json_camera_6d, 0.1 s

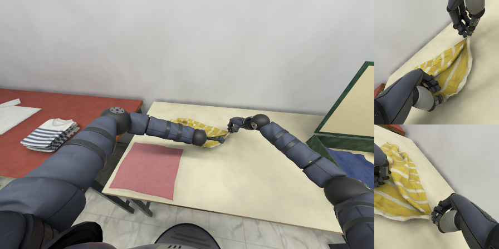R 266 42 748, -3 65 76, -28 -74 61, 0, tips 17 47 121, 22 57 126, 4 54 124, -13 51 122, -28 53 110. L 78 110 737, 1 67 74, -14 73 -66, 11, tips 15 -37 123, 21 -62 125, 4 -63 125, -13 -59 122, -28 -61 109. Base. Head 10 45. Camera 614, 0 -71 -71
{"right": {"position": [0.266, 0.042, 0.748], "rotation": [-0.960, 0.198, -0.199, -0.280, -0.738, 0.614], "gripper": 0.000, "thumb": [0.017, 0.047, 0.121], "index": [0.022, 0.057, 0.126], "middle": [0.004, 0.054, 0.124], "ring": [-0.013, 0.051, 0.122], "little": [-0.028, 0.053, 0.110]}, "left": {"position": [0.078, 0.110, 0.737], "rotation": [0.989, 0.101, -0.104, -0.144, 0.735, -0.663], "gripper": 0.011, "thumb": [0.015, -0.037, 0.123], "index": [0.021, -0.062, 0.125], "middle": [0.004, -0.063, 0.125], "ring": [-0.013, -0.059, 0.122], "little": [-0.028, -0.061, 0.109]}, "base": [0.000, 0.000, 0.000], "head": [0.173, 0.786]}

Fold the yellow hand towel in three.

{"right": {"position": [0.266, 0.042, 0.749], "rotation": [-0.960, 0.198, -0.199, -0.280, -0.738, 0.614], "gripper": 0.000, "thumb": [0.018, 0.062, 0.114], "index": [0.020, 0.042, 0.119], "middle": [0.004, 0.051, 0.123], "ring": [-0.013, 0.051, 0.122], "little": [-0.028, 0.054, 0.110]}, "left": {"position": [0.078, 0.112, 0.738], "rotation": [0.989, 0.102, -0.103, -0.144, 0.740, -0.656], "gripper": 0.010, "thumb": [0.015, -0.039, 0.123], "index": [0.021, -0.061, 0.126], "middle": [0.004, -0.062, 0.125], "ring": [-0.013, -0.058, 0.122], "little": [-0.028, -0.060, 0.109]}, "base": [0.000, 0.000, 0.000], "head": [0.173, 0.787]}
